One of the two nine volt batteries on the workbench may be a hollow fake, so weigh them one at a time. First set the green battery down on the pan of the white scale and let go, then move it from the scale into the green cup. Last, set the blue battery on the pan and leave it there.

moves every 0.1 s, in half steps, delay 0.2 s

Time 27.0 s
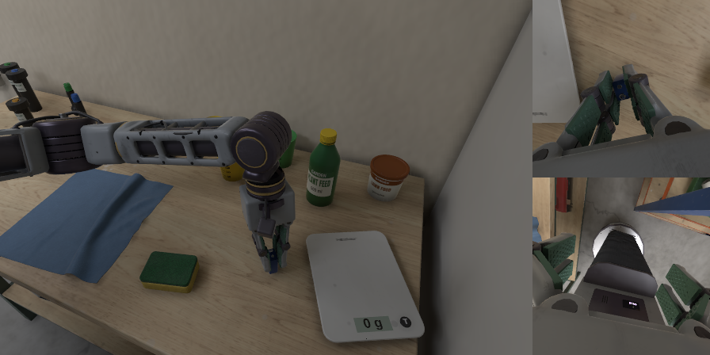C541 R397533238500600500461500408112e346496153 L500618336505598483404500471017e401582373

L552450492500490500500
L567468489502488499500
L575484490502488499500
L574496491502488499500
L562500492502490496500
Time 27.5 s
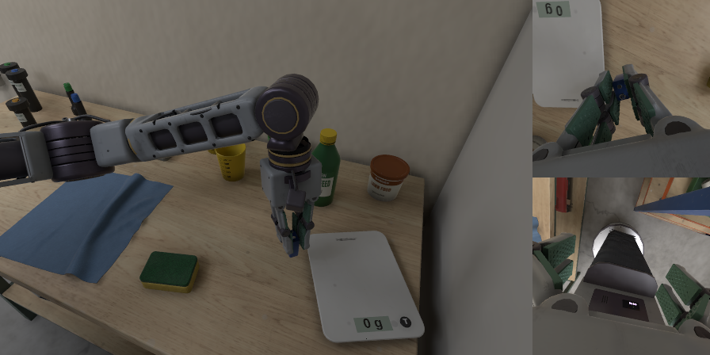C541 R397533238500600500461500408112e346496153 L511605335505598483406499466017e413579362

L552502495502490496500
L548502496500490497500
L542514495
L534532494503496498500
L523540497503496498500
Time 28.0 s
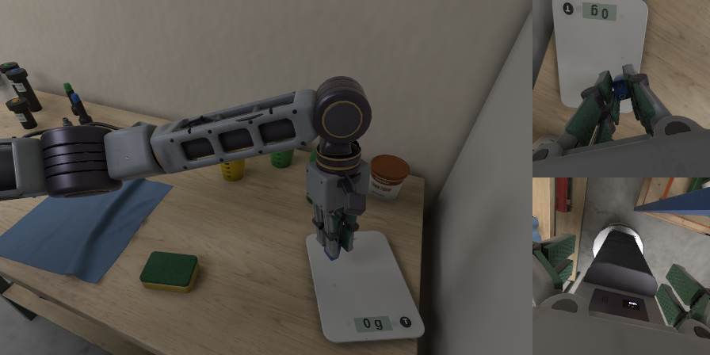C541 R397533238500600500461500408112e345496153 L528606334507598483410499457017e425571344

L509536498
L497524500
hold
hold
L493496498
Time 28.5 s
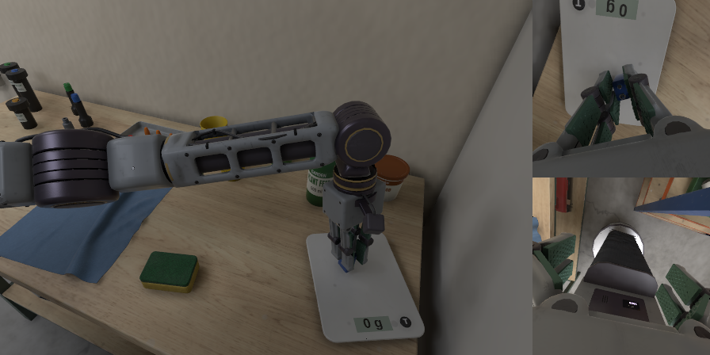C541 R397533238500600500461500408112e346496154 L534615333508598485411500455017e428568336

hold
L493498498
L494502499
L494504499
L493506498
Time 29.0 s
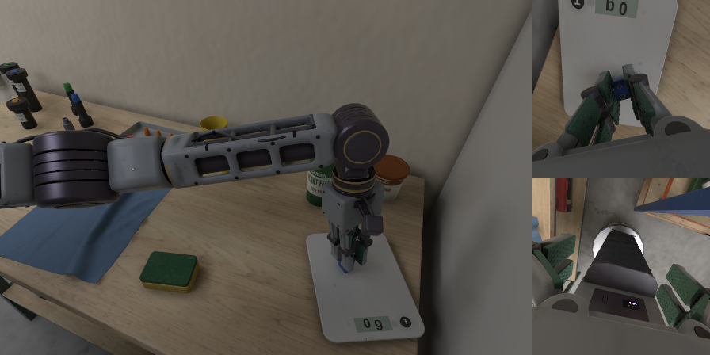C541 R397533238500600500461500408112e345496153 L534615333508598485411500455017e428568336

L493506498
L494506499
L493506498
L493496498
hold
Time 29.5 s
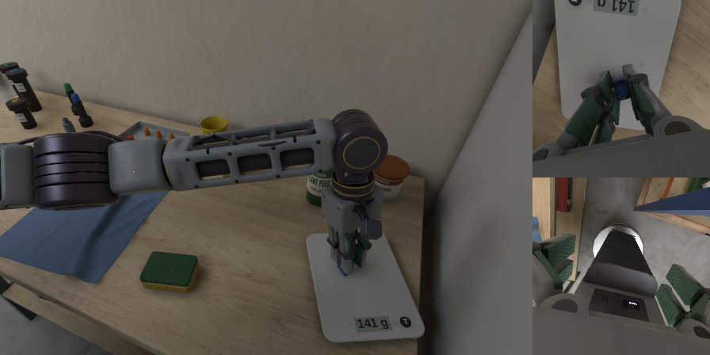C541 R397533238500600500461500408112e346496153 L534618333508598484411500455017e428569335

L494496499
hold
hold
hold
L493496498500500500519
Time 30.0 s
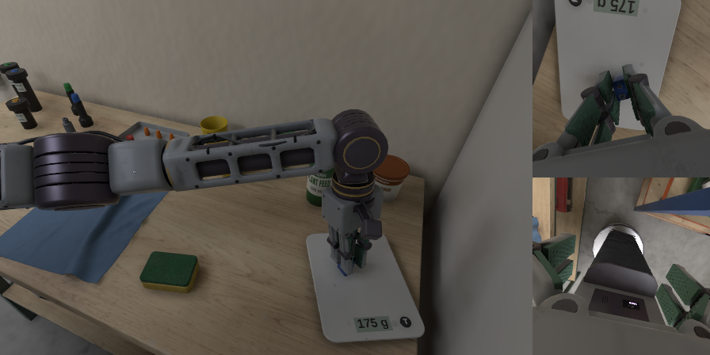C541 R397533238500600500461500408112e346496154 L534618333508598484411500455017e428569335

hold
hold
hold
L493488501
L493472501
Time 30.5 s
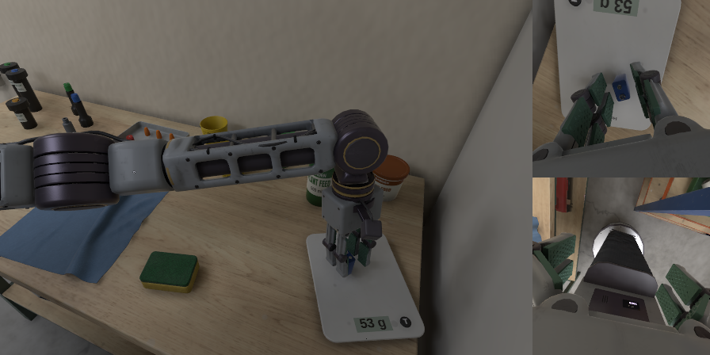C541 R397533238500600500461500408112e346496153 L534618333508598484411500455036e428569335

L493456498
L492442496
L490430497500500500540
L488420497500500500540
L479420496500500500540
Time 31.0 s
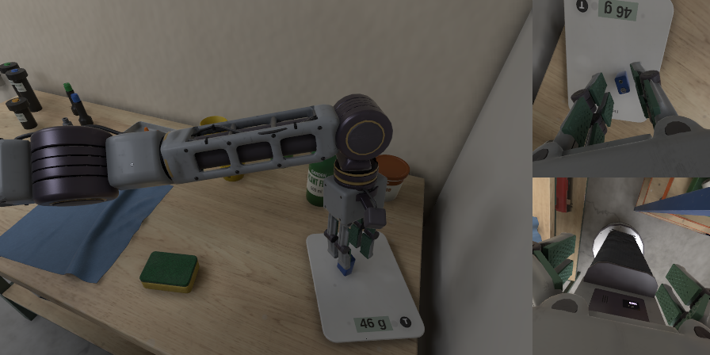C541 R397533238500600500461500408112e345496153 L534610333508598484411500455036e429566335

L468428494500500500540
L459438496500500500540
L452444494500500500527
L444448493
L448458492
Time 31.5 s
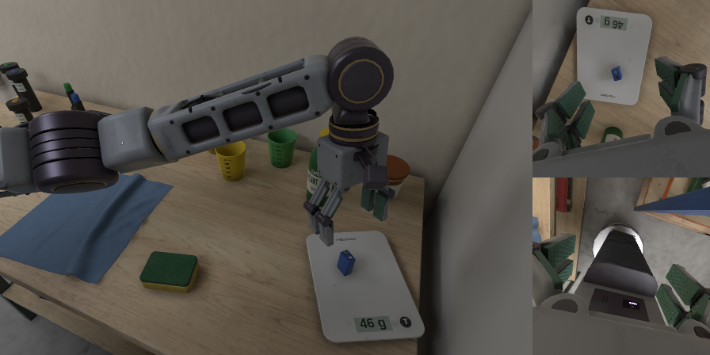C541 R397533238500600500461500408112e346496153 L529591332508598485411501455100e427564341

L462470494
L476482496
hold
hold
hold
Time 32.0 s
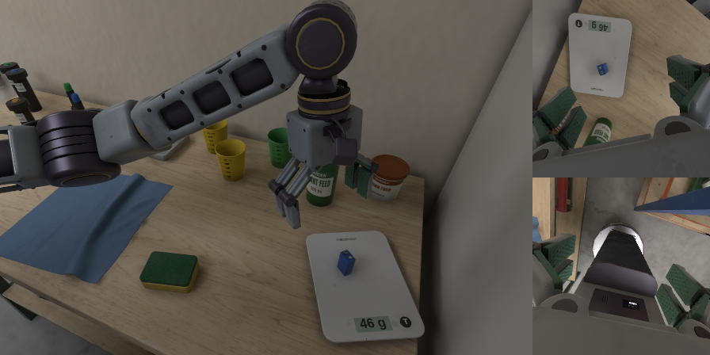C541 R397533238500600500461500408112e346496153 L519582331509598485411501455112e423569349

hold
hold
hold
L495496496
hold
hold
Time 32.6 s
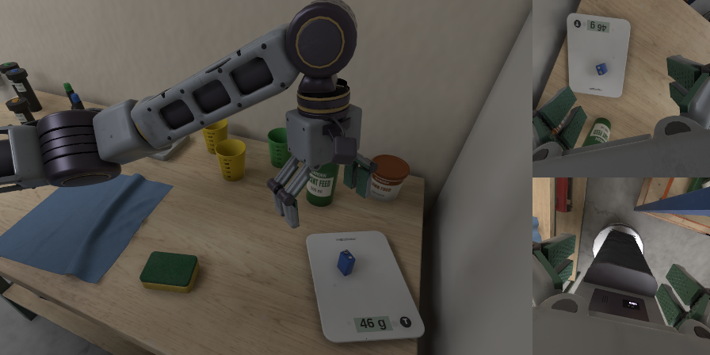C541 R397533238500600500461500408112e346496153 L519582331508598485411500455112e423568349

hold
hold
hold
hold
hold
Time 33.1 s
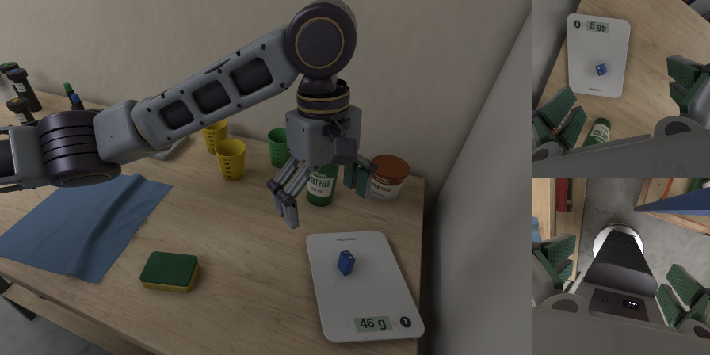C541 R397533238500600500461500408112e346496153 L518582331508598485411500455112e423569349

hold
hold
hold
hold
hold
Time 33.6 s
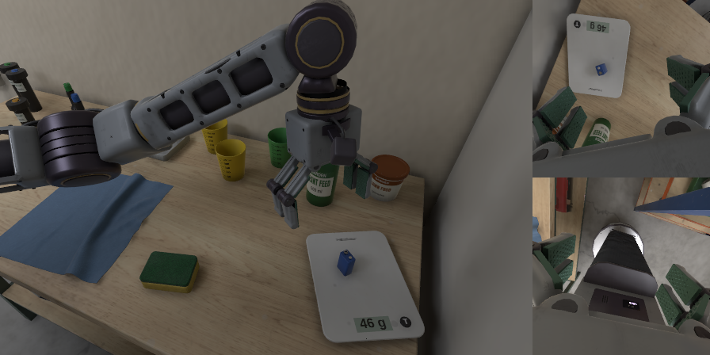C541 R397533238500600500461500408112e346496153 L518582331508598485411500455112e423569349

done
